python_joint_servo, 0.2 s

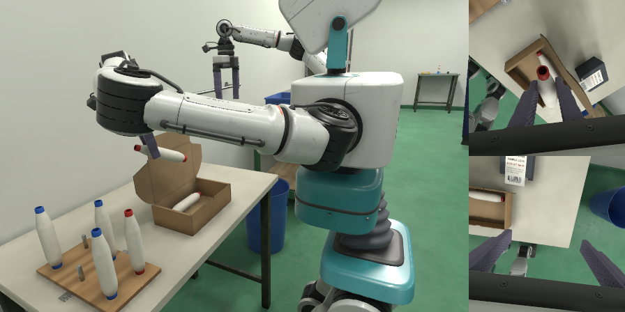R joints 131 34 -116 66 -59 103 -152, 524 -278 369, 0 0 -100, 0 -100 0, 128. L joints 109 39 -96 81 -65 81 -73, 548 147 273, 9 -35 -93, 90 -37 23, 32. Torso joints 359. Base. Camera -34 701 515, 46 -83 -33, -88 -47 -4
right.servo_j([2.286, 0.585, -2.030, 1.143, -1.031, 1.790, -2.661])
right.gripper.move(0.128)
left.servo_j([1.903, 0.680, -1.671, 1.405, -1.130, 1.410, -1.269])
left.gripper.move(0.032)
torso.move(0.359)
base.move(0.000, 0.000, 0.000)

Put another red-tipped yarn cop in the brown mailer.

left.servo_j([1.790, 0.725, -1.664, 1.509, -1.111, 1.246, -1.141])
left.gripper.move(0.030)
